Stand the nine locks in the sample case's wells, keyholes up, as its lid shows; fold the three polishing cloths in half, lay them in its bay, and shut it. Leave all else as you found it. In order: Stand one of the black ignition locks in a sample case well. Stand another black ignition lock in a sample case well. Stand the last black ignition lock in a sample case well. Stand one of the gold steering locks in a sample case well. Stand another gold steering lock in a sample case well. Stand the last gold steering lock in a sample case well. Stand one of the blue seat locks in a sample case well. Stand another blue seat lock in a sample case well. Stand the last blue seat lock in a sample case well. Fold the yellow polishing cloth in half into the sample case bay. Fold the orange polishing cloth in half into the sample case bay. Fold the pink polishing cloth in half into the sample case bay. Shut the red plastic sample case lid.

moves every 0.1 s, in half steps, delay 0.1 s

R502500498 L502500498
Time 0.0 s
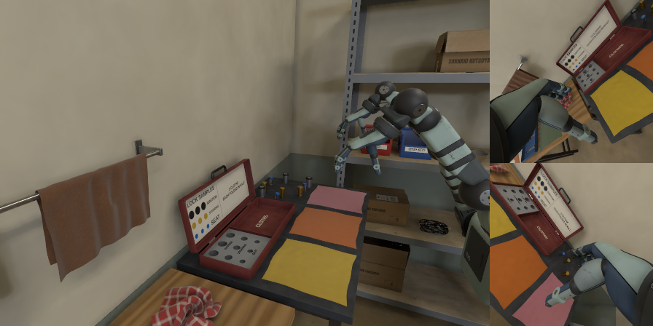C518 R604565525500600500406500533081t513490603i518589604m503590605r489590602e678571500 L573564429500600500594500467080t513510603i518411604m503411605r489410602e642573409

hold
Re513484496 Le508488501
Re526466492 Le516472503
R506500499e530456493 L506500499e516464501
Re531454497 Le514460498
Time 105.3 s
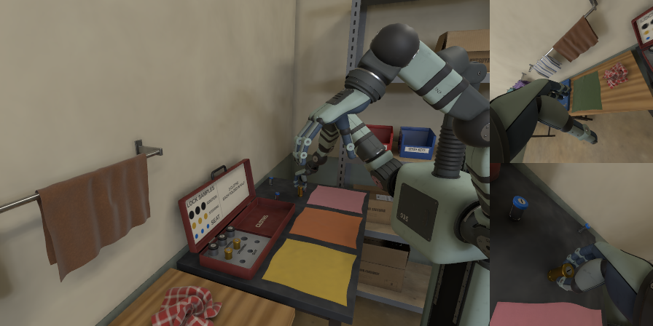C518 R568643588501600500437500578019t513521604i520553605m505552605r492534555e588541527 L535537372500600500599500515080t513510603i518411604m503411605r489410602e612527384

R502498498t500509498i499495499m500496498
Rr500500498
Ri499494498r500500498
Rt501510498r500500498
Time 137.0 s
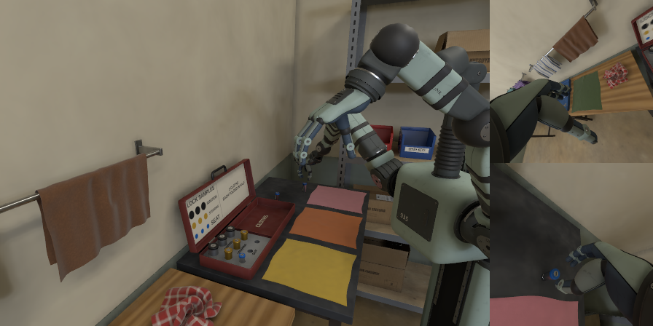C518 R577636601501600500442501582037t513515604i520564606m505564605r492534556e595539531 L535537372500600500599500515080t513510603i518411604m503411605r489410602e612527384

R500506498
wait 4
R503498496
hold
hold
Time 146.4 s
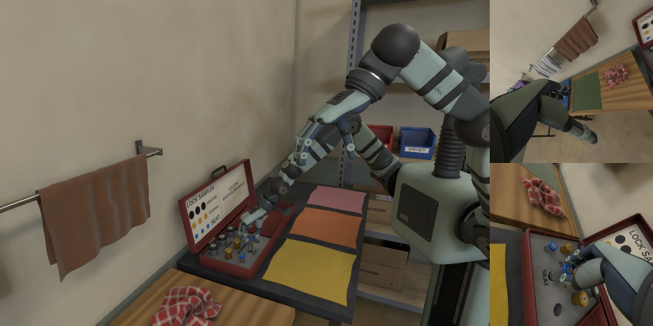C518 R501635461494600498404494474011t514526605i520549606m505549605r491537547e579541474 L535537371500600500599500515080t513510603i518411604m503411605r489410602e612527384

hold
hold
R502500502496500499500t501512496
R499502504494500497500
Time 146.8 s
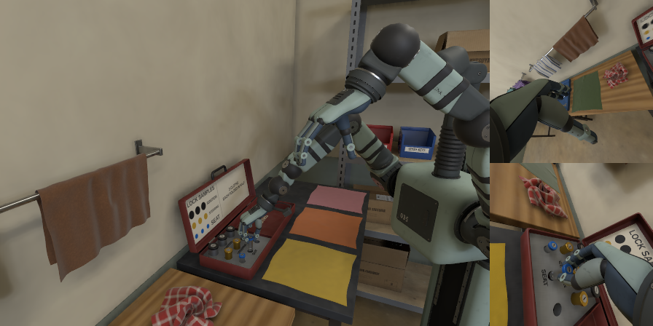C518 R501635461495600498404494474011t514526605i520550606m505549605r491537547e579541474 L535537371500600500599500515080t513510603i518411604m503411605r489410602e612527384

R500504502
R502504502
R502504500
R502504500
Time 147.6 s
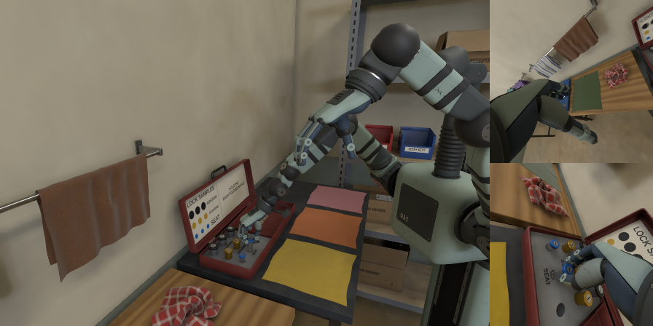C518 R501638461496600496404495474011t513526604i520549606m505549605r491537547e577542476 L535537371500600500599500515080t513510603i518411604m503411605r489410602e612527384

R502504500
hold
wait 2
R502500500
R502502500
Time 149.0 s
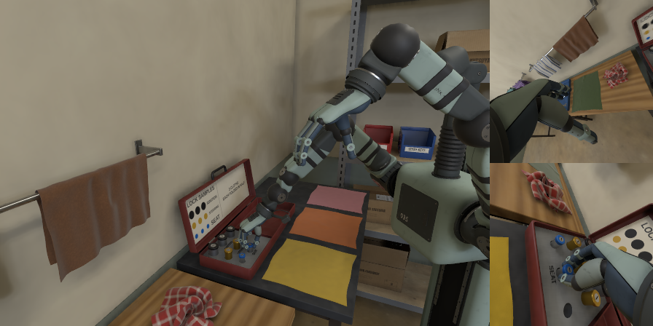C518 R501643461496600496404495474011t512526604i520549606m505549605r491537547e575545475 L535537371500600500599500515080t513510603i518411604m503411605r489410602e612527384

hold
Rt501506499i499495499m500498500
Rt501500500i500501500m500499500
Rt500499500m500501500
hold
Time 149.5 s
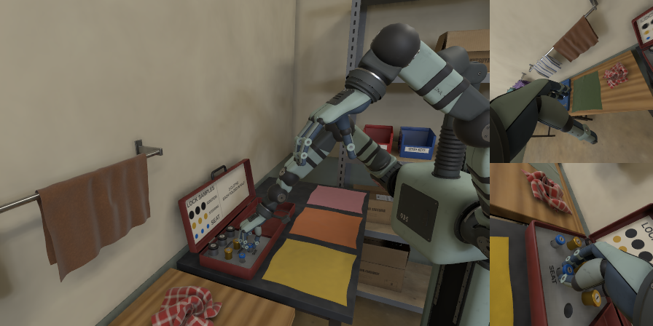C518 R501643461496600496404495474012t512525605i520550607m506550606r491537547e575545475 L535537371500600500599500515080t513510603i518411604m503411605r489410602e612526384

Rt500499500i500501500m500502500
hold
Rt500495500i499505500m500506500
Rt500492500i499510499m500509500r500499504
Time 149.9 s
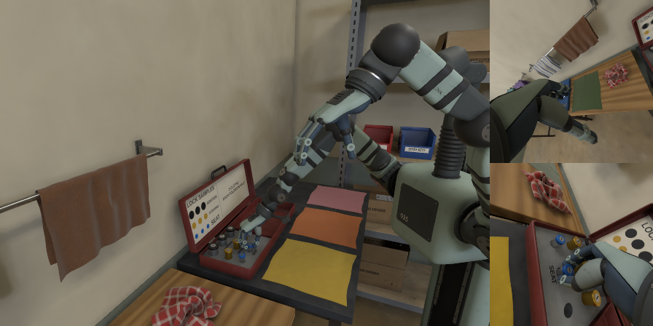C518 R501643461496600496404495474016t512523605i520551607m506552605r491537547e575545475 L535537371500600500599500515080t513510603i518411604m503411605r489410602e612527384

Ri500510499
Rt501497500i500506499m500505500r500499504
Rr500499504
Rr501499504
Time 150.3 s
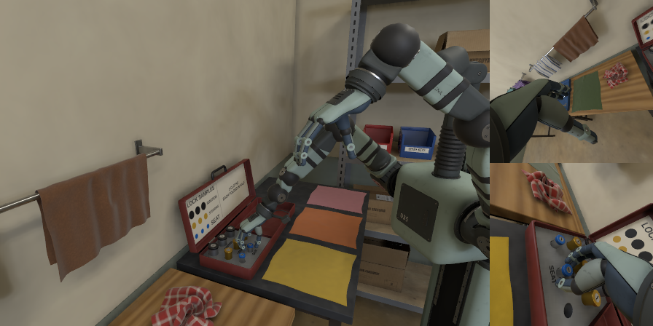C518 R501643461496600496404495474032t512516605i520561606m506560605r491536551e575545475 L535537371500600500599500515080t513510603i518411604m503411605r489410602e612527384

Rt500501500r501499503
Rr500499502
hold
hold
R502490500t500497500i500503500m500503500
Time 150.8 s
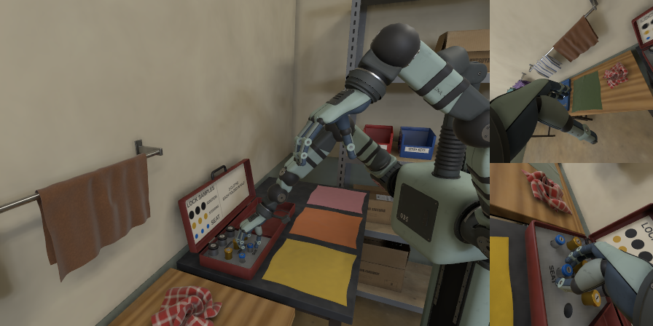C518 R501643461496600496404495474031t513517605i519561605m506561605r491534555e575545475 L535537371500600500599500515080t513510603i518411604m503411605r489410602e612527384

R502480500
R504466501
R506454503
R508446514500502500500
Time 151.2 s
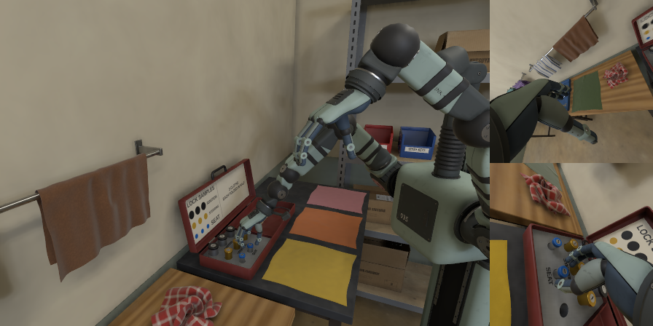C518 R501639461496600496404495474036t513515605i519564605m506563605r491534555e577543476 L535537371500600500599500515080t513510603i518411604m503411605r489410602e612527384

R513448531500506500500
R520466558500514498500
R528488582500520498500
R530496595500522498500
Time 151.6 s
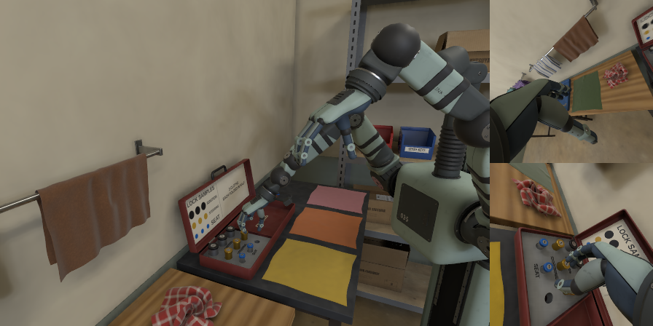C518 R504629468496600496402495479037t513515605i519564605m506564605r491534555e583536479 L535537371500600500599500515080t513510603i518411604m503411605r489410602e612526384

R530498597500522498500
R532498595502520498500
R532496595502520498500
R533496593500522498500
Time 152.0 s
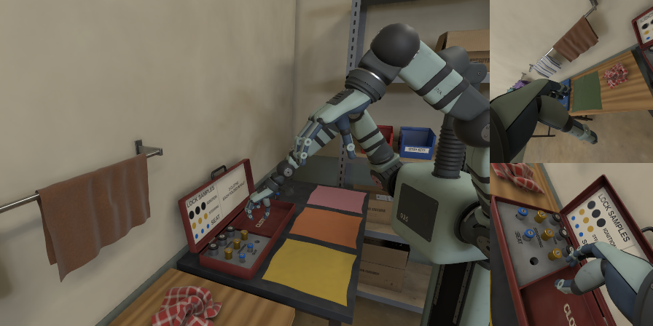C518 R511629490497600497400497496037t513515605i519564605m506564605r491534555e587532487 L535537371500600500599500515080t513510603i518411604m503411605r489410602e612527384

R533496593500522500500
R530496595502522500500
R532498597502522498500
R532498595500522498500
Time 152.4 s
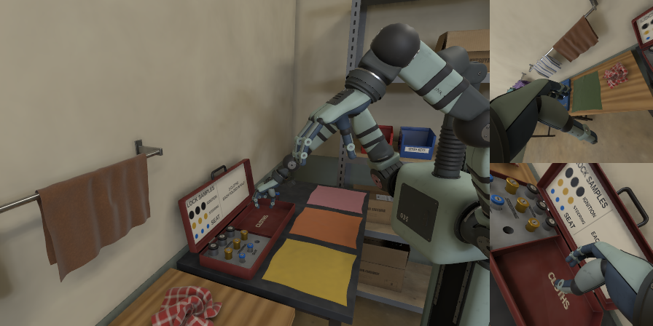C518 R517628511497600498401497512037t513515605i519564605m506564605r491534555e590529496 L535537372500600500599500515080t513510603i518411604m503411605r489410602e612527384

R533498593500522498500
R531496593502522498500
R530494595502522498500
R532496595500520498500
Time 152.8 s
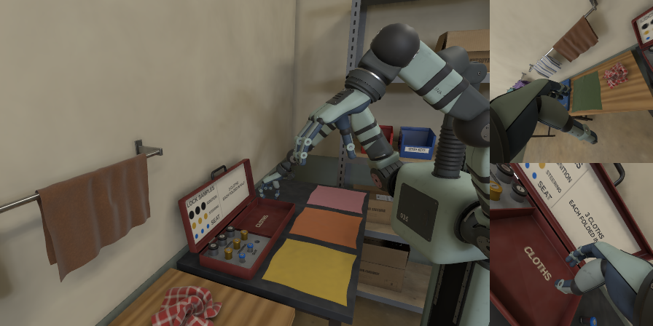C518 R524628532498600499404499529037t513515605i519564605m506564605r491534555e593529505 L535537372500600500599500515080t513510603i518411604m503411605r489410602e612527384

R533496593500520498500
R531496593500522498500e499508528
R531498591502522498500e485512514
R527498578502522498500e484514509
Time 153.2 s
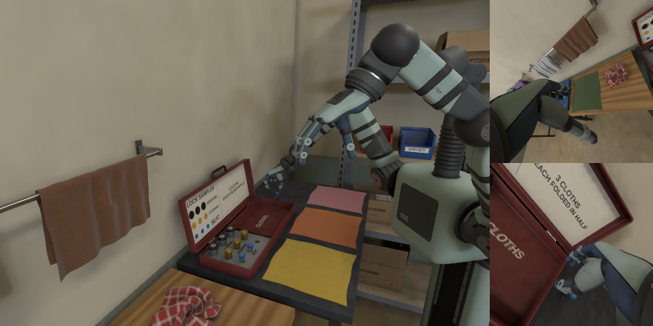C518 R531628553500600499410500544037t513515605i519564605m506564605r491534555e595530514 L535537372500600500599500515080t513510603i518411604m503411605r489410602e612527384

R521500565500520500500e491512517
R519512552500514500500
R516524539
R510530522502502500500
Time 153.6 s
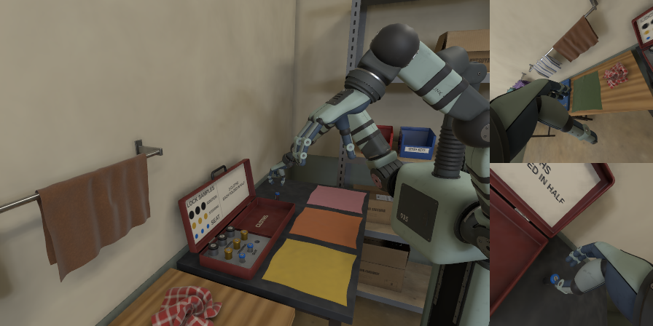C518 R536629568501600499417501556037t513515605i519564605m506564605r491534555e593533518 L535537372500600500599500515080t513510603i518411604m503411605r489410602e612527384

R507532509
R502524500
R500514498
R503506496
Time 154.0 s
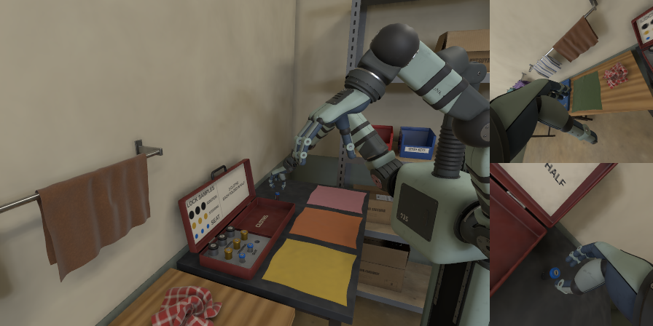C518 R538636572501600500418501557037t513515605i519564605m506564605r491534555e590536522 L534537372500600500599500515080t513510603i518411604m503411605r489410602e612527384

hold
R502498498
hold
hold
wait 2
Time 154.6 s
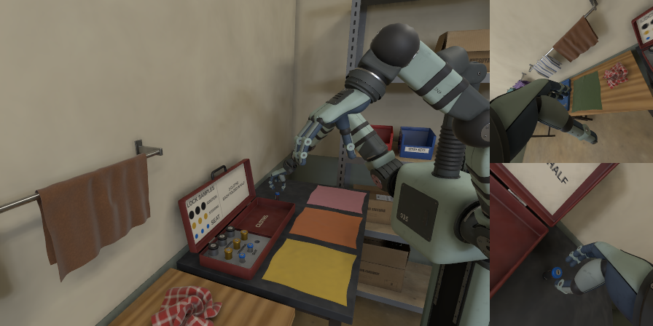C518 R538637572501600500418500557037t513515605i519564605m506564605r491534555e590537522 L535537372500600500599500515080t513510603i518411604m503411605r489410602e612527384

R503496496
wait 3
R500502498
R500506498
R502514498
R502522498
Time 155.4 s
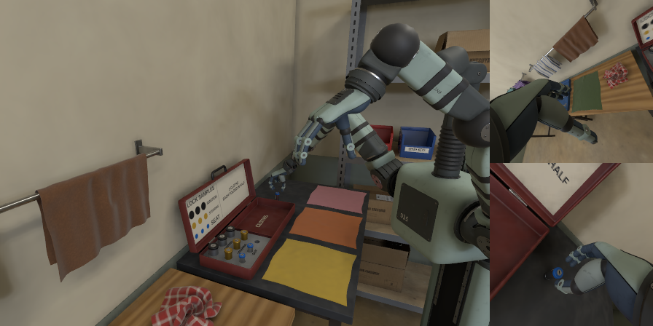C518 R537638571501600500418500557037t513515605i519564605m506564605r491534555e589537522 L535537372500600500599500515080t513510603i518411604m503411605r489410602e612527384

R502524498
R502522498
R502516498
R502508498
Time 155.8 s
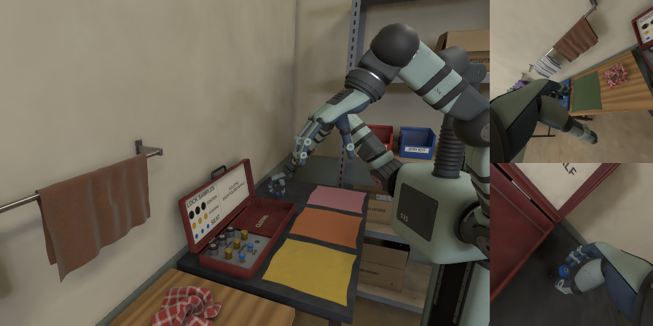C518 R537643571501600500418500557037t513515605i519564605m506564605r491534555e587540524 L535537372500600500599500515080t513510603i518411604m503411605r489410602e612527384

R502502498
hold
hold
Rt500503500i500498500m500498500
Rt500506500i500495500m500495500
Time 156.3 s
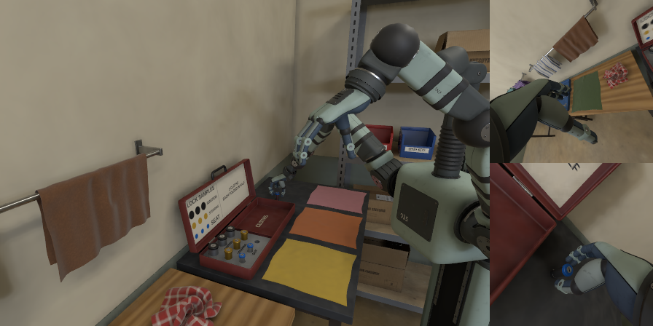C518 R538644571501600500418500557037t513515605i519564605m506564605r491534555e587541525 L535537372500600500599500515080t513510603i518411604m503411605r489410602e612527384

Rm500495500
Rt500505500i500495500m500494500
Rt500505500i500495500m500494500
R502498498t500504500i500495500m500494500
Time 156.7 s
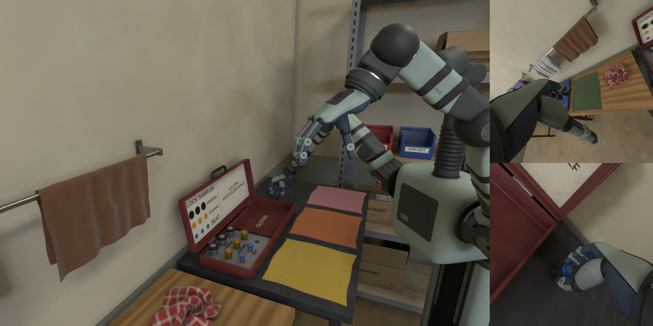C518 R538644571501600500418500557025t513521605i519558605m506558606r491534555e587541525 L535537372500600500599500515080t513510603i518411604m503411605r489410602e612527384

Rt500504500i500495500m500494500
Rt500504500i500495500m500494500
Rt500505500i500495500m500494500
Rt499500500i500495500m500499500
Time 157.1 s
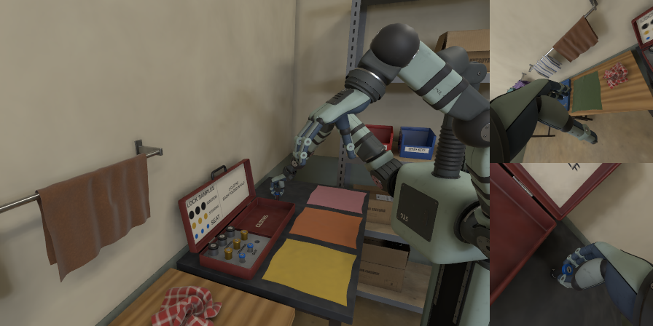C518 R538644571501600500418500557015t513525605i520553606m506551606r491534555e587541525 L535537372500600500599500515080t513510603i518411604m503411605r489410602e612527384

Rt500504499i500498500m500498499
Rt501509497i500497498m499496497r500500499
Rt501512496i499497498m499495497r500500497
Rt501509497m500496498
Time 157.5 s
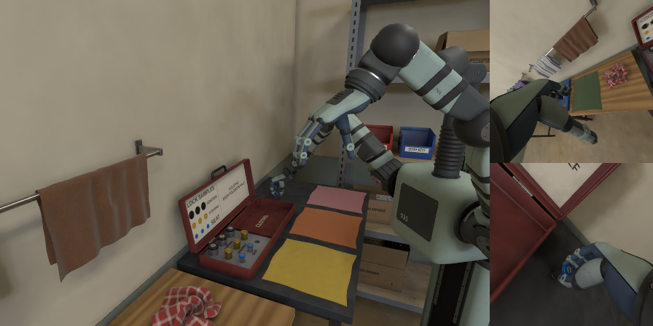C518 R538644571501600500418500557012t513526604i520551605m505550605r491534555e587541525 L535537372500600500599500515080t513510603i518411604m503411605r489410602e612527384

Rt501508498i499495499m500495499
Rr500500498
Rr500500498
hold
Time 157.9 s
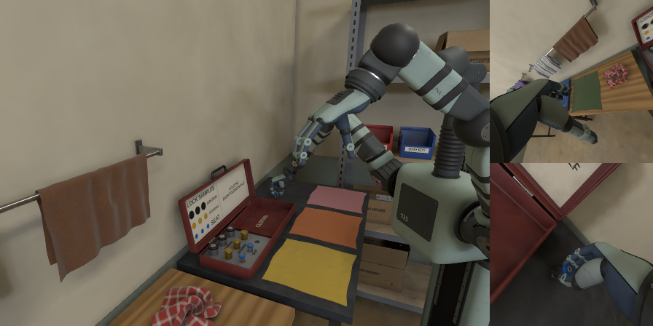C518 R538645571501600500418500557012t513526604i520552606m505549606r491534552e587541525 L535537372500600500599500515080t513510603i518411604m503411605r489410602e612527384

Rt500509498r500501498
R502496498i499495498r500501498
R502490498t500510497r500501498
R502480498r500501498
R502466498m500495497
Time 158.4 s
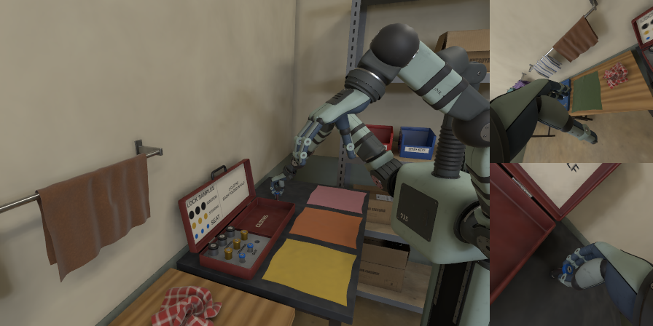C518 R538643571501600500418500557011t513526604i520551605m505549606r491535549e587540525 L535537372500600500599500515080t513510603i518411604m503411605r489410602e612527384

R504454499t501510497i499494498
R504438499r500501499
R501428494
R493436470500494500500t501511497
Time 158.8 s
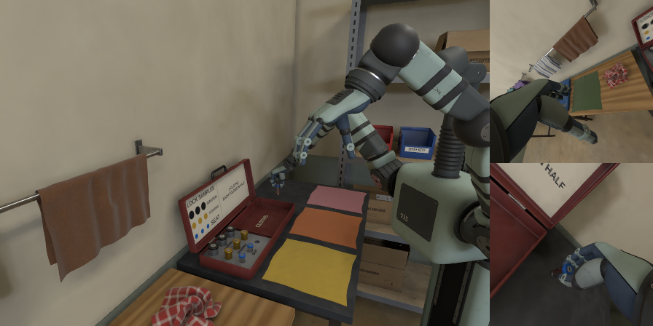C518 R538632571501600500418500557011t513527604i520551605m505549605r491536547e591535521 L535537372500600500599500515080t513510603i518411604m503411605r489410602e612527384

R488454443500486500500e505478450
R479474421502480502500e491486437
R475490410502478502500
R474496406502478502500
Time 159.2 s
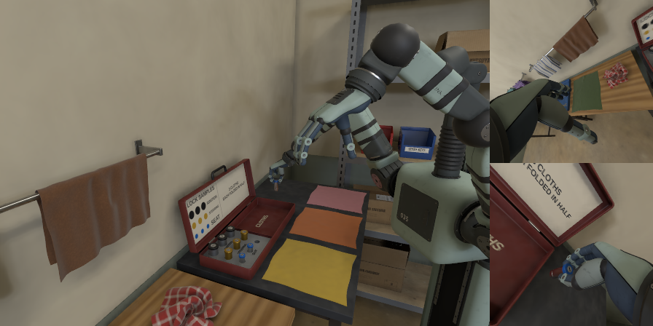C518 R534624558500600501412499547011t513527604i520551605m505549605r491536547e593530510 L535537372500600500599500515080t513510603i518411604m503411605r489410602e612527384

R476494406502478502500
R478494407502478502500
R474494404502478502500
R474496406500478502500
